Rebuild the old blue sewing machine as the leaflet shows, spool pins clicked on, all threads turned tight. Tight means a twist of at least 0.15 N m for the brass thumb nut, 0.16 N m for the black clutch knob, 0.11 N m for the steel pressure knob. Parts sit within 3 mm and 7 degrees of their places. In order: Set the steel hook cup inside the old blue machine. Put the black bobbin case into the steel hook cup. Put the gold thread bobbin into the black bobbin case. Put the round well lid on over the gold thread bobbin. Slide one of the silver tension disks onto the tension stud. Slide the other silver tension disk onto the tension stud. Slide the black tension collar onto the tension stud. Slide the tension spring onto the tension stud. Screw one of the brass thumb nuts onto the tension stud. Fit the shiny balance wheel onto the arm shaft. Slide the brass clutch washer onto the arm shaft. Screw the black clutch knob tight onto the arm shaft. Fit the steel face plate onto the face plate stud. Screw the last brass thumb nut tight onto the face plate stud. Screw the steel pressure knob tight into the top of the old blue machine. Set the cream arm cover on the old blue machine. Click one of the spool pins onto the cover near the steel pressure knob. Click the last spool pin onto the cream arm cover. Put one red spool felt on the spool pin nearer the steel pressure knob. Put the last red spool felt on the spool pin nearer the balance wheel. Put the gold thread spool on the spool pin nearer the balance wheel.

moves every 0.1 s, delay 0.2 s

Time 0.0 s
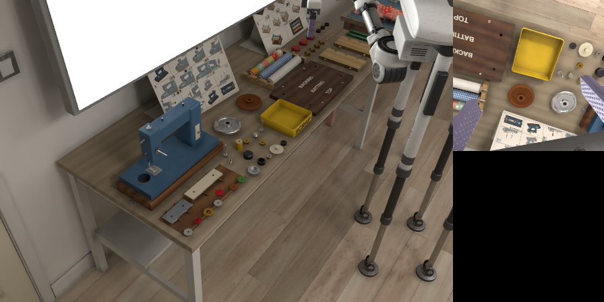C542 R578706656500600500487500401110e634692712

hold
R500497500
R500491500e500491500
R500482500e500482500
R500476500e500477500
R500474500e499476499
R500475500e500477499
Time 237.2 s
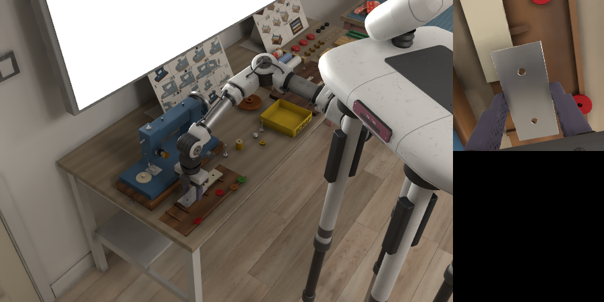C542 R473801533500600502580501440047e533708590

R546491532501500498500e537481527
R546492532500500497500e539482525
R547492533501500497500e542486525
R546492533501500497500e547498528
R544493533e549501525
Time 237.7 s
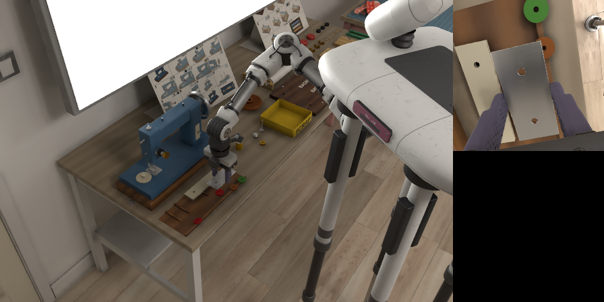C542 R497796551503600504580500439047e552697606

R540494530500500498500e546495518
R534494525500500498500e541497514
R520497514e525502509
R507499505e507503502
hold
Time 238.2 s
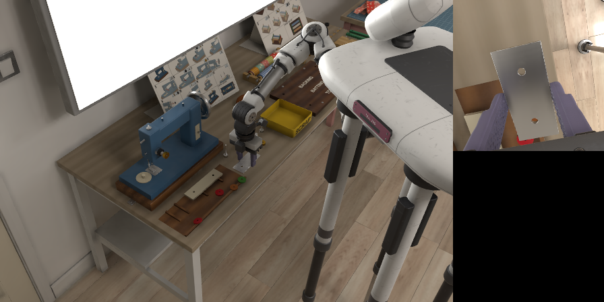C542 R520793567507600505580498440047e577695617

hold
hold
hold
B500501500
B499502501
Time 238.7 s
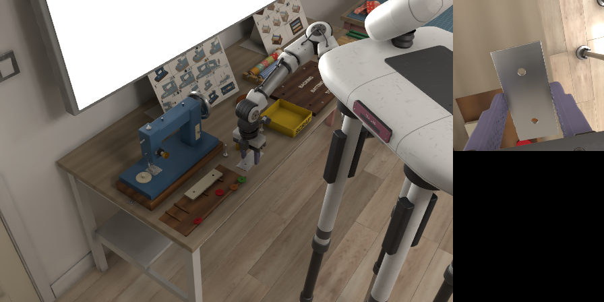C542 R521793568508600505580497439047e580696618

B499504502
B499506502
B498509503
B498511504
B498514505
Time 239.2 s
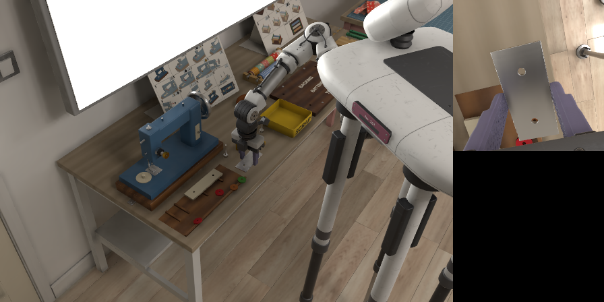C542 R520792567508600505580497440047e578696617

B497516506
B496518507
B496519507
B496521508
B496523509
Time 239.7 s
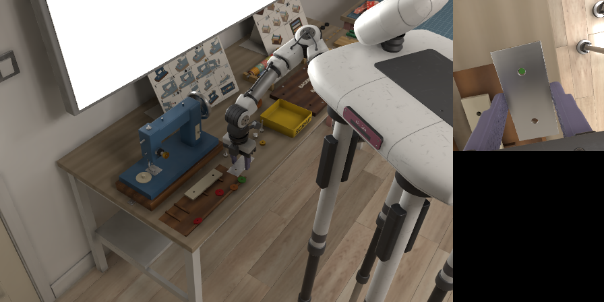C542 R512793560507600505581497441047e568696612

B495526510
B494528510
B494529511
B494530511
B494532512
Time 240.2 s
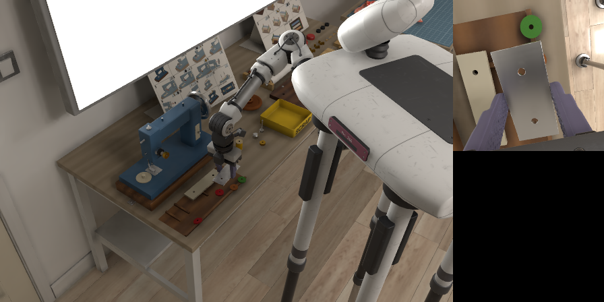C542 R498793549507600506583497444047e553696602

B493534513
B493536514
B492537514
B492539514
B492540515
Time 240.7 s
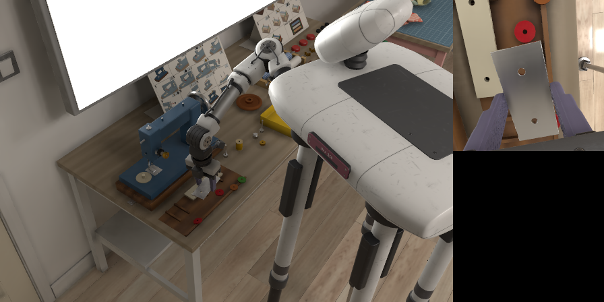C542 R480793532507600506585497448047e533696588

B492541515
B492541516
R500500500500500500500 B491542516
B491544516
B491545517
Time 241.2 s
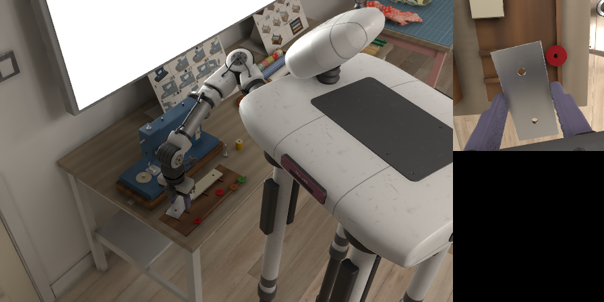C542 R459793511507600506588497453047e509696570

B491545517
R500499500 B491545517
B491546517
B490546518
B490547518
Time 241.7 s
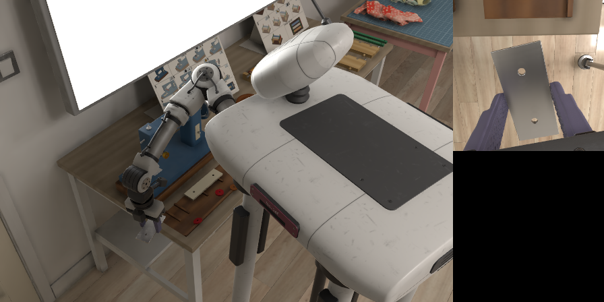C542 R438793486506600507591497459047e483696548

B491547517
B491547517
B490546517
B490546518
B491546518
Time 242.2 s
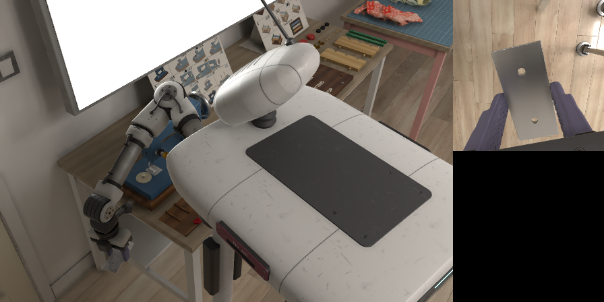C542 R417793459506600507594497465047e458696523

B491546517
B491545517
B491544517
B491543516
B491543516
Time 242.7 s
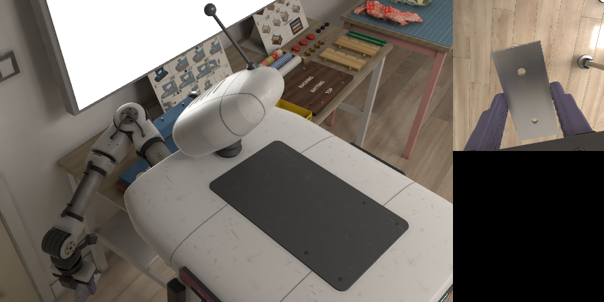C542 R398793430505600508596497471047e435696497

B492542516
B492541515
B492539514
B492538514
B493537514
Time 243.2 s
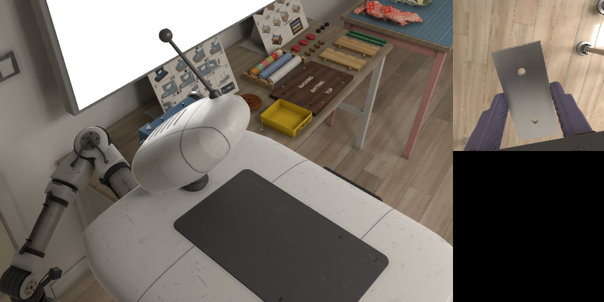C542 R382793403505600508597497477047e415696472

B493536514
B493534513
B493533512
B494531512
B494529511
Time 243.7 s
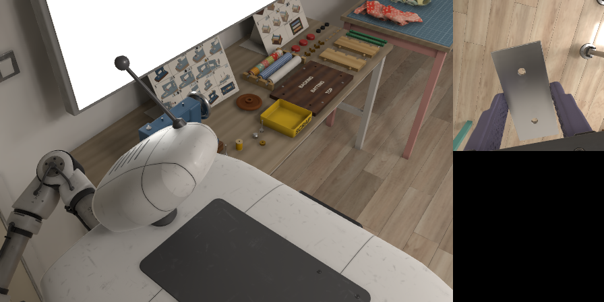C542 R370793379505600508598497482047e399696449

B495527510
B495525509
B495524509
B496522508
B496520508
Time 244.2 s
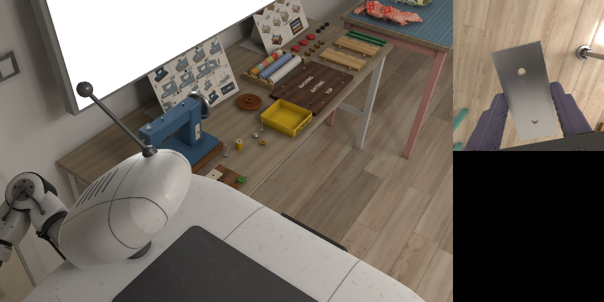C542 R362793359504600508599497486047e388696431

B497517507
B497515506
B498513505
B498511504
B498509503
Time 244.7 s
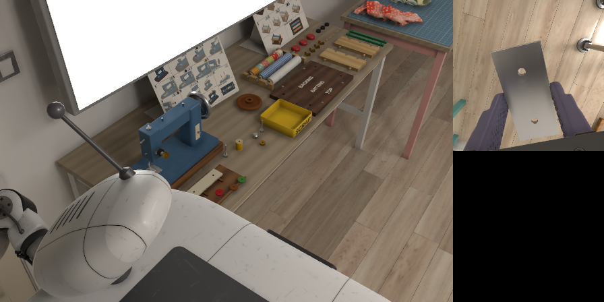C542 R356793346504600509599497489047e381696419

B498507502
B499504502
hold
hold
hold
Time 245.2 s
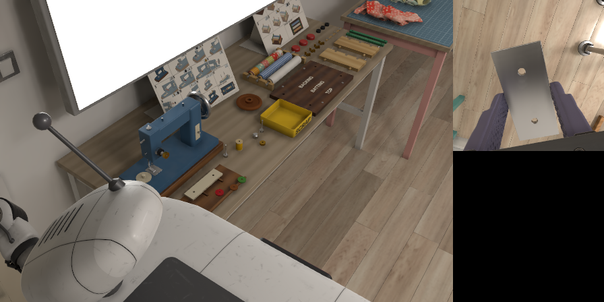C542 R354793341504600509599497490047e378696414

hold
R506498515501500499500
R513496532e527502527
R518494545501500498500e540506538
R520493549e547498535
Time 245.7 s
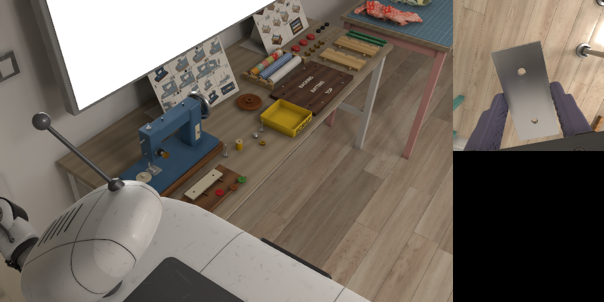C542 R355792343504599509599497490047e379695415

R520493551501500498500e550493529
R521494551502500497500e552504529
R521494552505500495500e547505524
R521494552507501494500
R521494553510502493500e536498512
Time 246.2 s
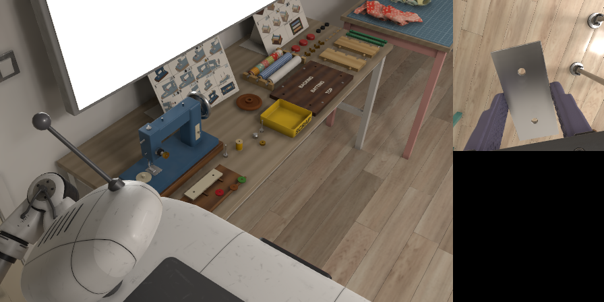C542 R365789369508599511599493490047e405696433

R522494553511502493500e532498508
R521494553512502492500e528500507
R521493554513502492500e527501506
R522493554514502492500e522496502
R522493554514502493500e519487498
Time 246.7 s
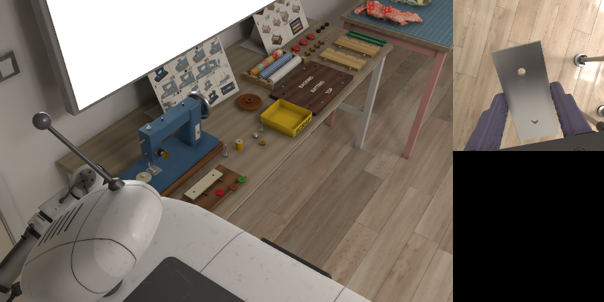C542 R377786397520594527597483485047e425696440

R521493554515502493500e514483496
R521493554515502493500e511483495
R521492554516501493500e514494499
R521492554516501493500e517504502
R521493553517501494500e513502501
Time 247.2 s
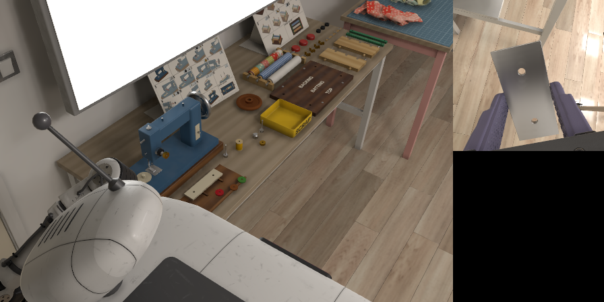C542 R388783426534581548594475476047e435690439

R521493553517501495500e508494498
R521492553517501495500e505492497
R520492554517501495500e506498499
R520493554517500496500e512509502
R520493553517500497500e513510503
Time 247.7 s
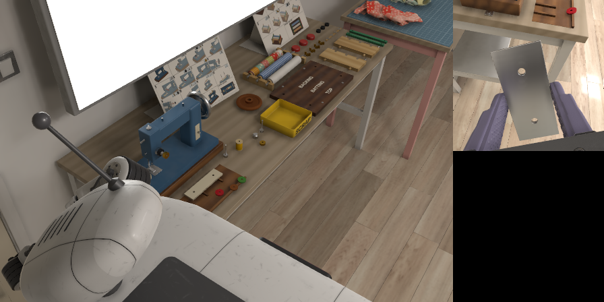C542 R400779455543559568590474466047e442689439

R520493552517501497500e510509503
R520492553517501497500e513515504
R520493552516501498500e513514503
R521493552516501499500e514517503
R520493552515501499500e515519503
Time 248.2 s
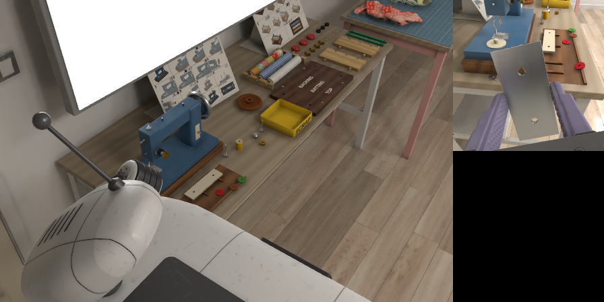C542 R411775484548533581588479457047e449694441

R521493551514502500500
R520493551513503500500
R520493551512504501500e508522503
R521494551510505502500e509526503
R522494549509505502500e507530503
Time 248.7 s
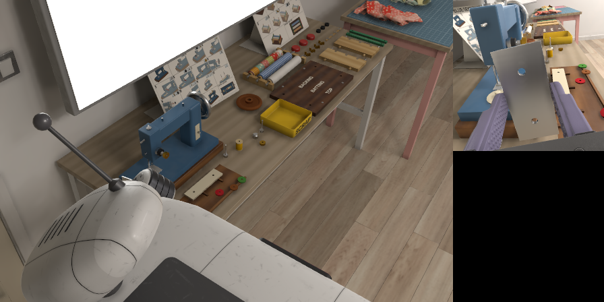C542 R424772511552511584585490449047e455703442

R519494543507504501500e507527501
R517497535505503501500e505526501
R510498521e503514500
R502499507e501505500
hold
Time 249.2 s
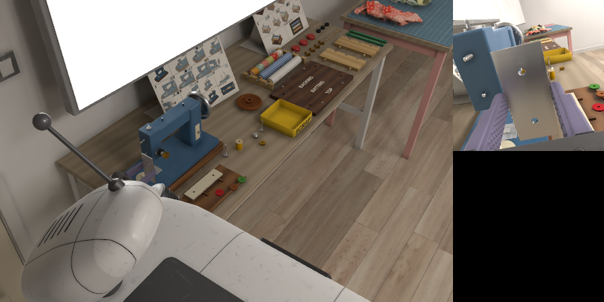C542 R435769535560501580580500440047e459717443

hold
hold
hold
R498500501
hold
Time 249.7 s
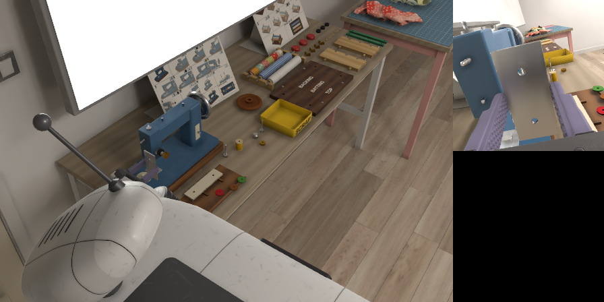C542 R436769537560501580580501440047e460719443

hold
hold
hold
hold
hold
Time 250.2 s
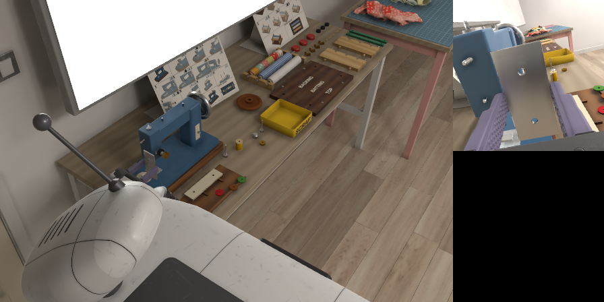C542 R435769537560501580580501440047e460719443

hold
hold
hold
hold
hold
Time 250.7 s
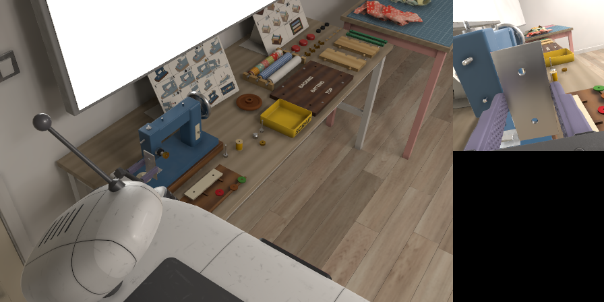C542 R435769537560501580580501440047e460719443

R489496511
R479493522
R475492527
R478492526
R487494521
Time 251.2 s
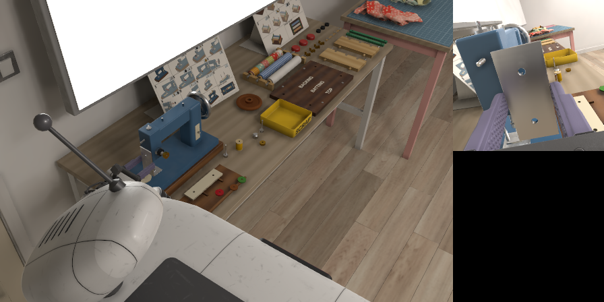C542 R431768542560501580580501440047e454720444

R498497516
R504499511
R504500507
hold
hold
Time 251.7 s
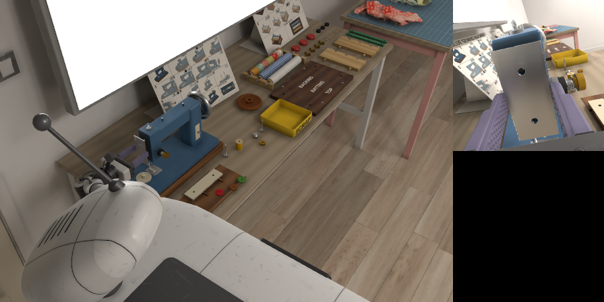C542 R426765552560501580580501440048e445725445

hold
R501500500
R502500503
R504500505
R504500506
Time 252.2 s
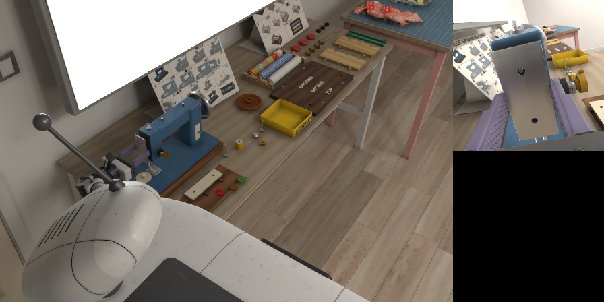C542 R426765553560501580580501440047e445725445

R504500505
hold
hold
hold
hold
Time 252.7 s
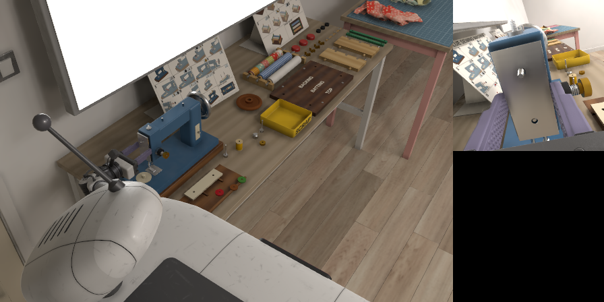C542 R428765555560501580580501440048e445726445

R501500502
R502500503
hold
hold
hold
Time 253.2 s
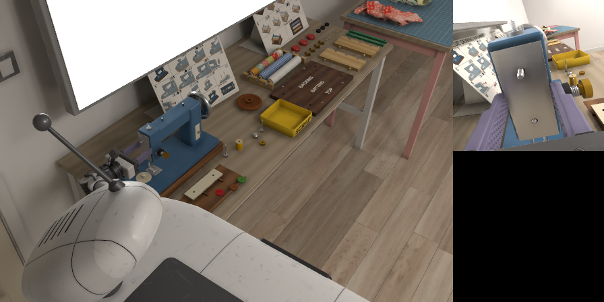C542 R429765556560501580580501440047e444726445

hold
R501500500500500500510
R501500500500500500508
hold
hold
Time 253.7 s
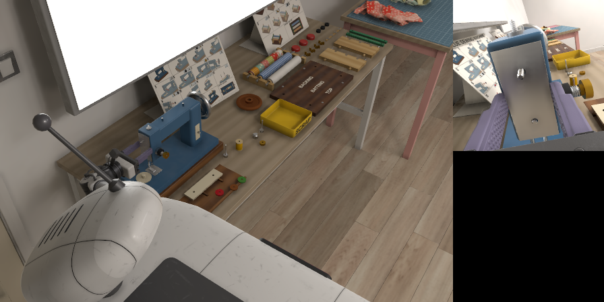C542 R429765556560501580580501440047e445726445

hold
hold
hold
hold
hold
